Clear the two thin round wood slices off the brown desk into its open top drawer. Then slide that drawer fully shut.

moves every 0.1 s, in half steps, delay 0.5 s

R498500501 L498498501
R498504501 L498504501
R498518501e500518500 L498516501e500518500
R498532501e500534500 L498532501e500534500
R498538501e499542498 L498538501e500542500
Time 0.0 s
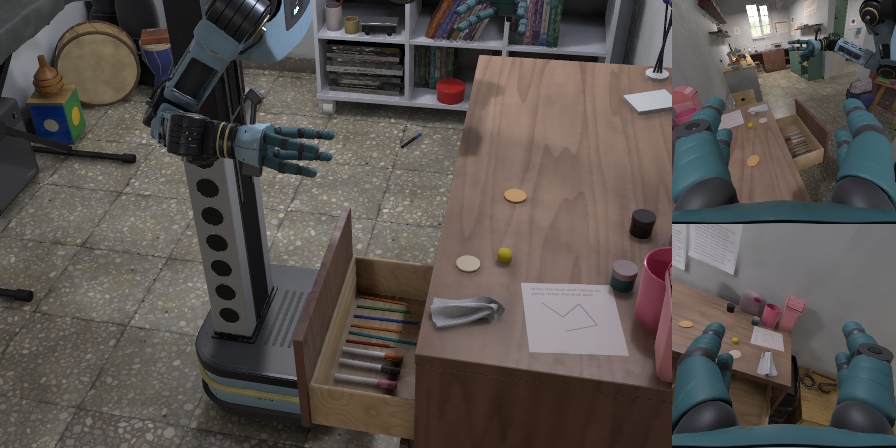C539 R483684525598507480484461409112t519434631i519566631m481566631r481434631e406708603 L570683643450507414415513551112t519566631i519434631m481434631r481566631e530691723

R498530501e499534498 L498530501e500534500
hold
hold
L497502502
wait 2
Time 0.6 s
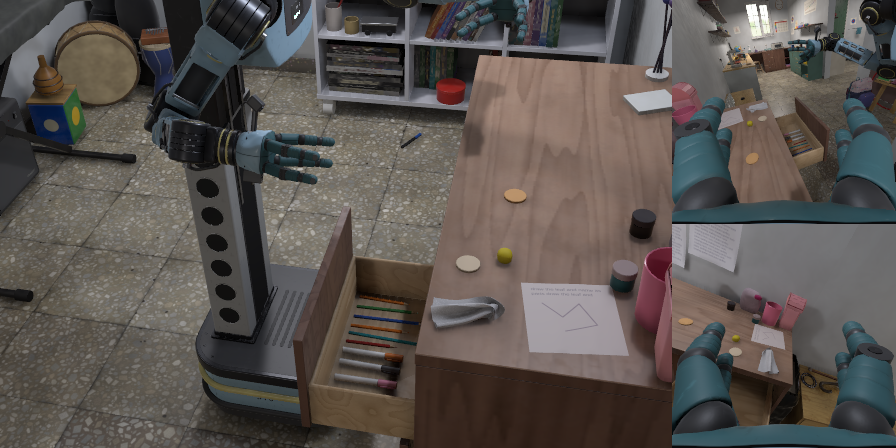C539 R483689525598507480484461409112t519434631i519566631m481566631r481434631e406713603 L571689643450507414415513551112t519566631i519434631m481434631r481566631e530696722

hold
R524514493504498502500t500506500i500494500m500494500r500506500
R553530486509496506500t500512500i500488500m500488500r500512500
R587544490513494508500t500512500
R608552500515494512500t500511500i500489500m500489500r500511500
R622552517515494512500t500511500i500489500m500489500r500511500
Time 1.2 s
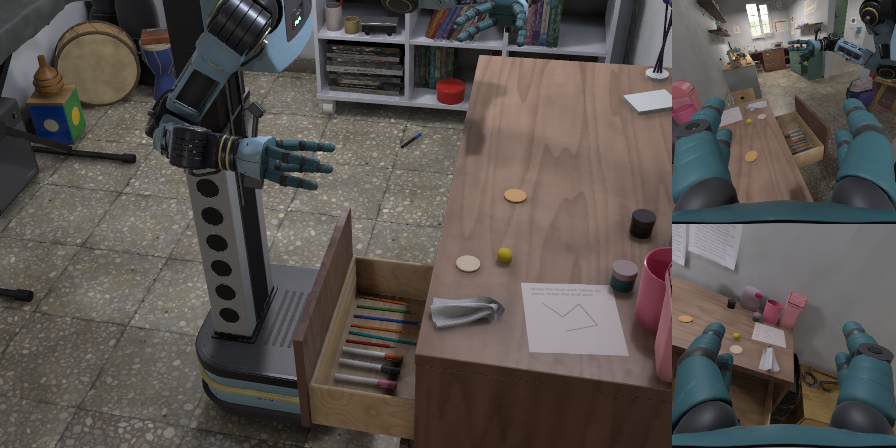C539 R483690525598507480484461409112t519434631i519566631m481566631r481434631e406714603 L570690643450507414415513551112t519566631i519434631m481434631r481566631e530697723

R627548531513494513500t500511500i500489500m500489500r500511500
R627544545512496511500t500511500i500489500m500489500r500511500
R624542556512496511500t500510500i500489500m500489500r500510500
R619540567511496509500t500504500i500496500m500496500r500504500
R614540577511494509500t500504500i500496500m500496500r500504500
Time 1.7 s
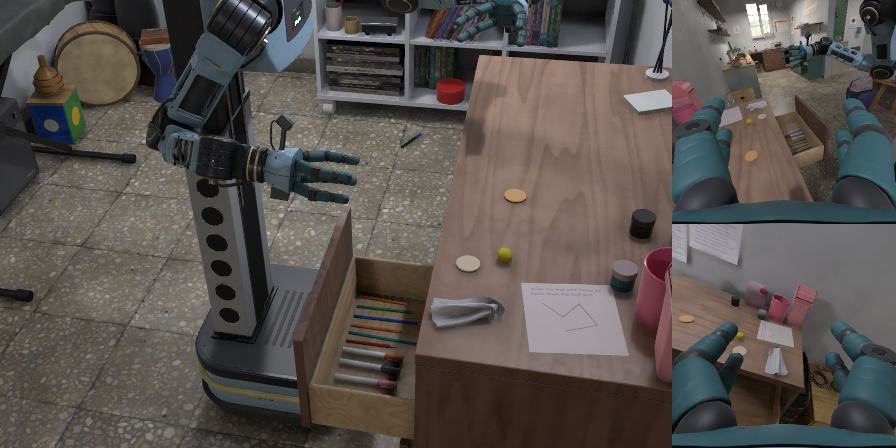C539 R499698524598513484489468406085t519450631i519551632m481551632r481449632e408716594 L570690643450507414415513551112t519566631i519434631m481434631r481566631e530697723

R607538587511494509500t500501500i500499500m500499500r500501500
R599538595511494509500t500509498i500487498m500487498r500513498
R591538603511494509500t500501500i500497500m500497500r500503500
R582540611512494511500t500509499i500486498m500486498r500514498
R571540621514494510500t500496500i500503500m500503500r500497500
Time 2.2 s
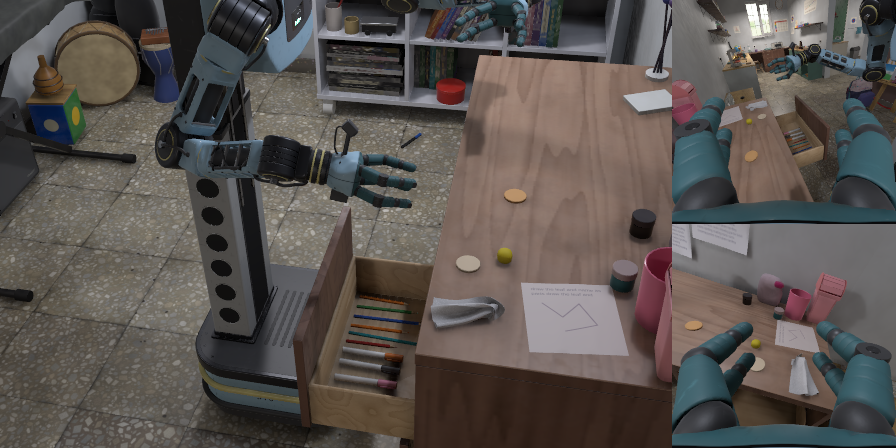C539 R524707534597521489494475403062t519462631i519540632m481540632r481460632e415719587 L570690643450507414415513551112t519566631i519434631m481434631r481566631e530697723

R562542625514494510500t500497500
R559546624514494510500
R563550619515492512500
R575552609515492512500i500502500m500502500
R586554596515492512500
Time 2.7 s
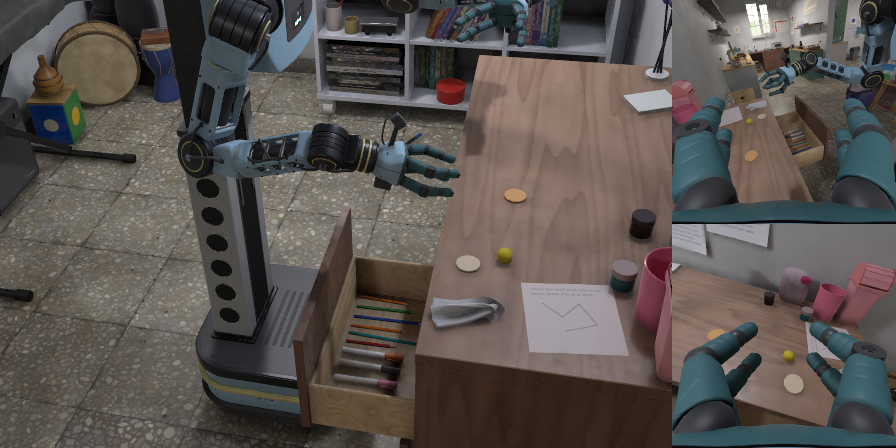C539 R542715554596528494499482402044t519469631i519530631m481530631r481470631e426724593 L570690643450507414415513551112t519566631i519434631m481434631r481566631e529697723

R597556584516492509500
R602562574514492503500
R601572560512494492500
R592582544509496482500
R573578526508498476500
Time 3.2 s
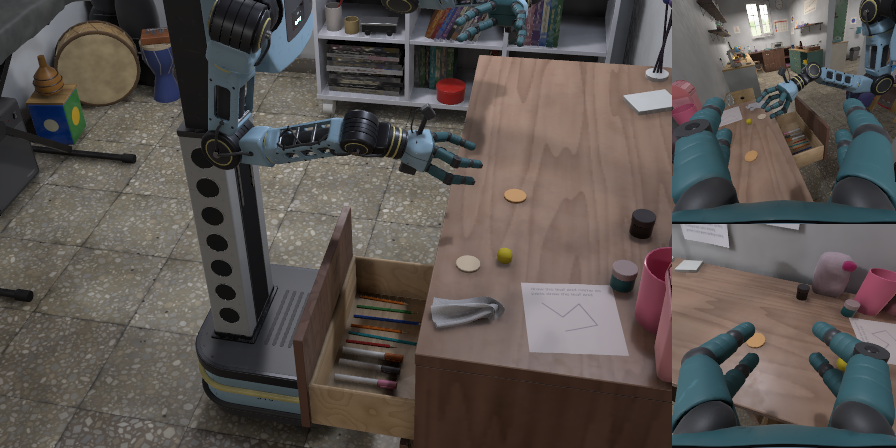C539 R556726576594535501504492400056t519464631i519536631m481536631r481464631e436726605 L570690643450507414415513551112t519566631i519434631m481434631r481566631e529697723

R551568512505500475500
R526546499
hold
R501510494
hold
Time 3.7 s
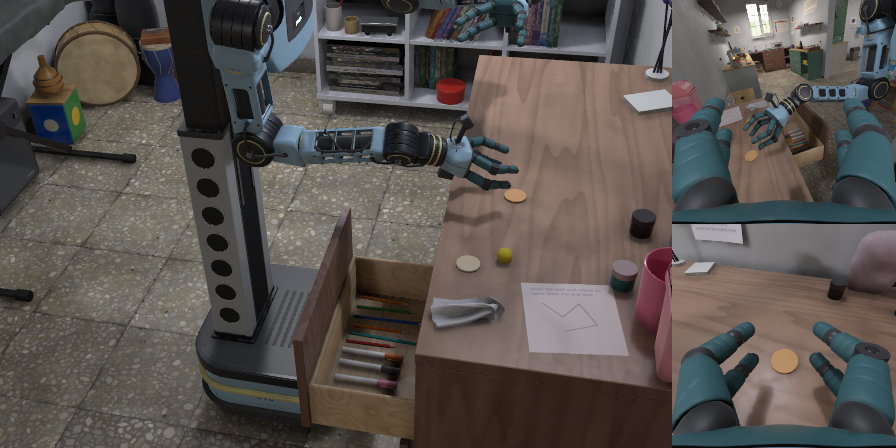C539 R577741589596528508508500400056t519464631i519536631m481536631r481464631e449727605 L571690643450507414415513551112t519566631i519434631m481434631r481566631e529697723

R499500498
hold
hold
hold
R497498499
